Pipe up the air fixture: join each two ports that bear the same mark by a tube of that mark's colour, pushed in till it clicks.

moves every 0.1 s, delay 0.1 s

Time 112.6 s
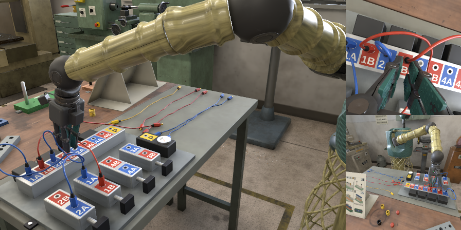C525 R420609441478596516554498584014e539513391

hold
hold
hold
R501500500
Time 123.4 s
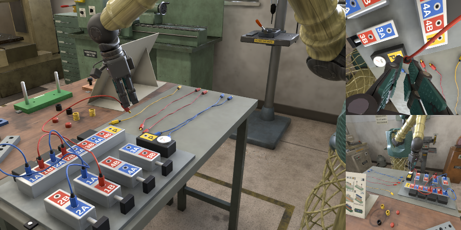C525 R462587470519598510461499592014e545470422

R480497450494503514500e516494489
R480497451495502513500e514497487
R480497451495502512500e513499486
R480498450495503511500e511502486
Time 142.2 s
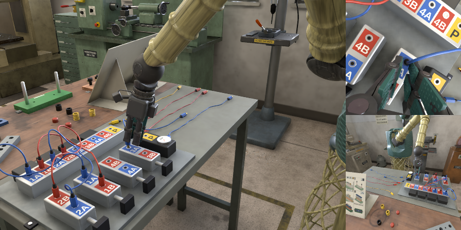C525 R468612454474596508527499596014e557472405

hold
hold
R500507500e496504500
R500511500e493505502
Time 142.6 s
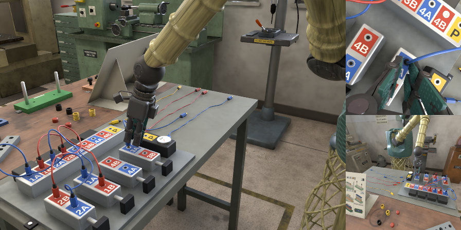C525 R468612454474596508527499596014e557472406

R500514499e491505503
R500516499e489505504
R499520500e487507505
R499522500e485509505
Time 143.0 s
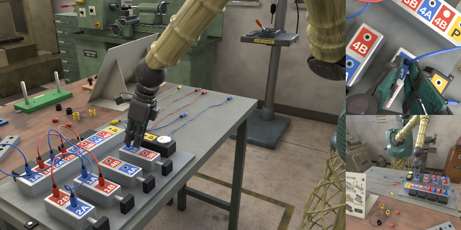C525 R468614454472596509528499596014e556473406

R499520500e487509503
Re490508501
R499511500
R500506500
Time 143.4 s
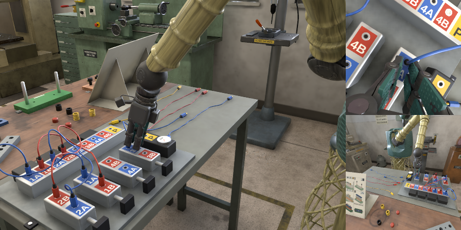C525 R468615454471595509528499596014e555473407

R500502500
R500498500
R500496499
Re502500497
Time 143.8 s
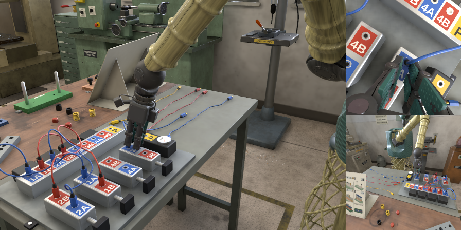C525 R468615454474596508527499596014e555473407

R500496499
hold
hold
R500496500500500501510
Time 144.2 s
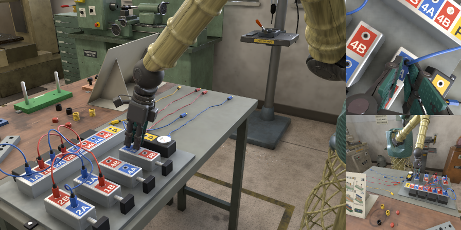C525 R468615454475597508528499596014e555474406

R500496500500500501507
hold
hold
R502494499
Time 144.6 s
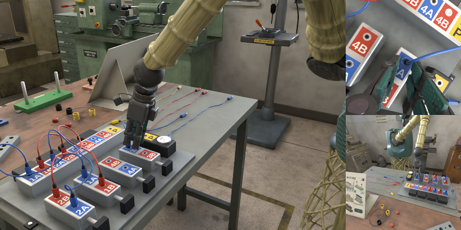C525 R468614454474596508527499596025e556473406

R506483498
R510471497e523490491
R511463497e530489488
R512467501500498498500e524488494
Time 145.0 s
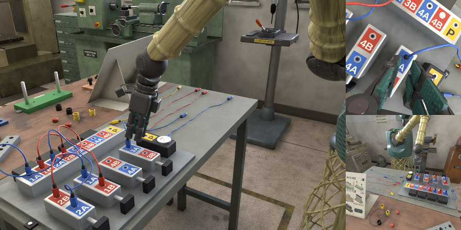C525 R470605453474596508527500596022e562470404

R512477510499497495500e511488505
R511487519498494492500e497488517
R512494527497491488500e485490526
R513497530497490486500e478493529
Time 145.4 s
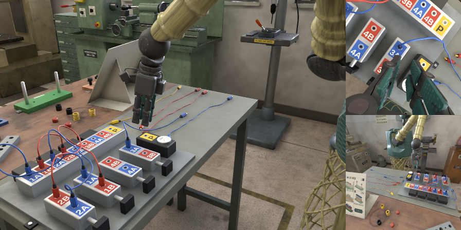C525 R476596458482598504520499598022e567465406

R513499531498489485500e476497527
R513501531498489484510e475501524
R511501532499489484500
R511502531500489485500
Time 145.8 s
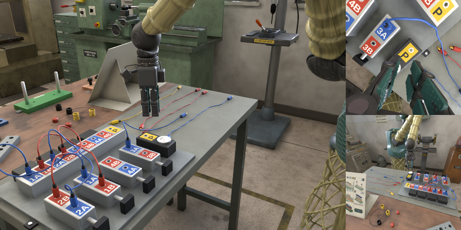C525 R481596472505600500504500600029e558462418

R511502530501489485500
R511502530501489485500
R510503530502489485500e476515509
R510504530503489485500e476518505
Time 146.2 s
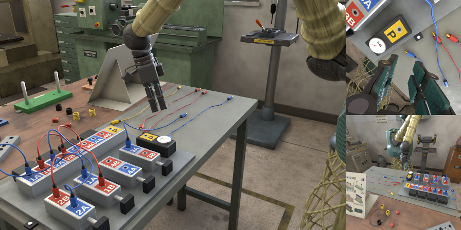C525 R486596484524597502489500599032e547465427

R510504529503489485500e478519504
R510503529504489485500
R511503529505489485500
R510504528505489486500
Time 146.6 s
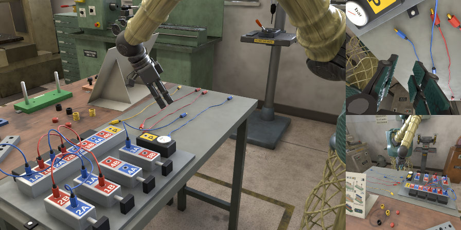C525 R490598499547587514471500596032e538473429

R510505528505489486500
R510504527506488486500
R510504527507488486500e485528488
R510505526508489487500e485530486
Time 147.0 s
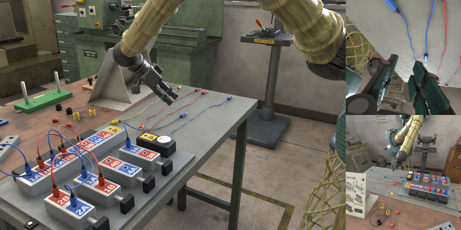C525 R495600511561574529455501589032e530482429

R510506526508489488500e486530486
R511508527509489488500
R511509526509489488500
R511510524510488488500
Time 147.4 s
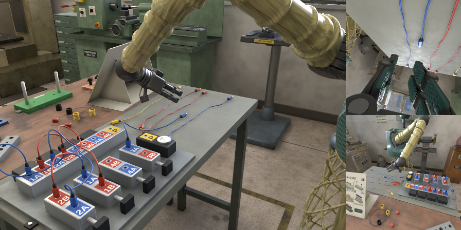C525 R499603523567557548441501581032e524495423

R511512523510488488500
R510516520510489489500
R508520517510490491500
R505523511508492493500
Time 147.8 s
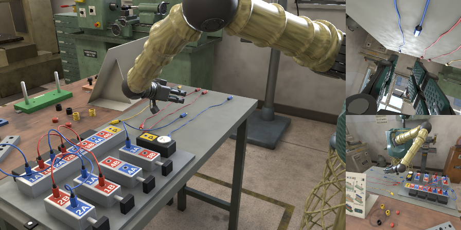C525 R503608532566539564430501572032e519512416

R503524503505495496500
R501519500503497499500
R501509499
hold
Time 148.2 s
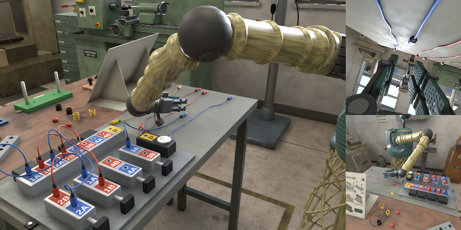C525 R504618535563528572424500566032e517527412

hold
hold
R502506504500499500490e498507501
R504513508e496515501
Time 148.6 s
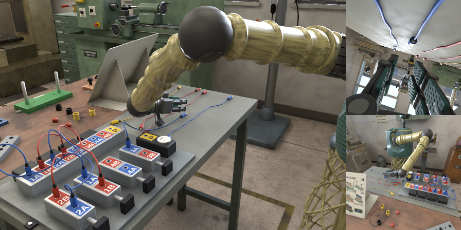C525 R504618535563529573424500565032e517528411

R505517508500499499500e495517502
R503517505
R502516502500499500500
R502514501
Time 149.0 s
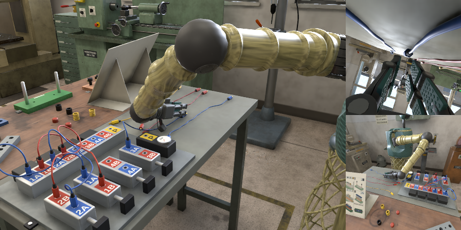C525 R506626538562528573423501564022e515534412

R501509500
R500504500
hold
hold
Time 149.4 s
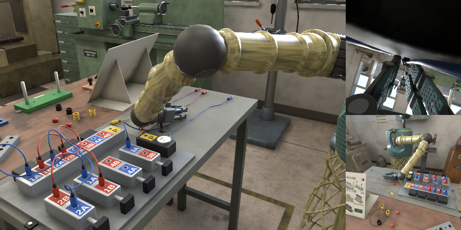C525 R506629538562528574423500564022e514537413

R500501500500500500478
hold
hold
R501501499
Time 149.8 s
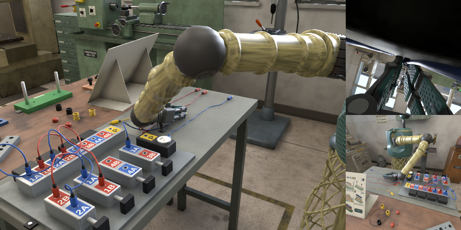C525 R506629538562527574423500564015e514538413

hold
hold
R497490497498501501500
R493478494497502502500
R492470494494505506500
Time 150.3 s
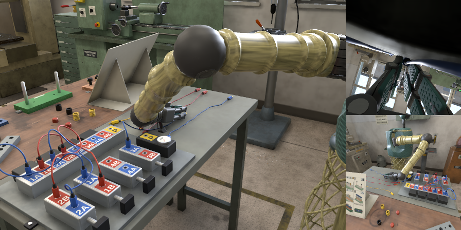C525 R505628538562528574423500564014e514536413

R493469494491508509500
R492471494489510510500
R491474494489510511500e506448527
R489477492489510512500
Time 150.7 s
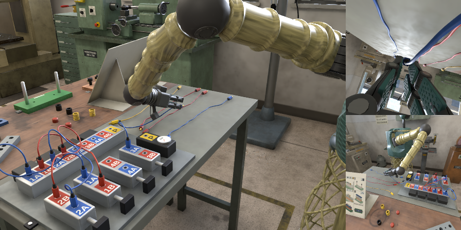C525 R502615535564544562430500572014e516514421

R487479490490510512500
R485482489491511512500
R484485487491511513500
R483489485492511513500
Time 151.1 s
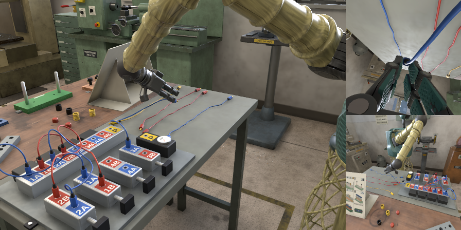C525 R496606531563564544442500582014e520494432

R482491484493511513500
R482493483493511513500e509478517
R482495483493512514500e508481515
R481497483494512514500e508483514
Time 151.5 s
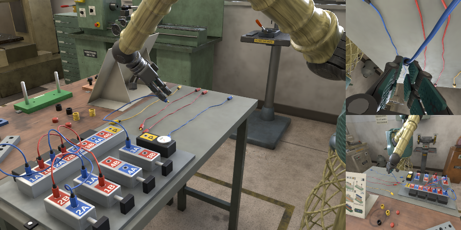C525 R488602524554580526457500590014e524482441

R481499482495512514500
R481500481496512513500
R480500481497512513500
R480502480497513514500
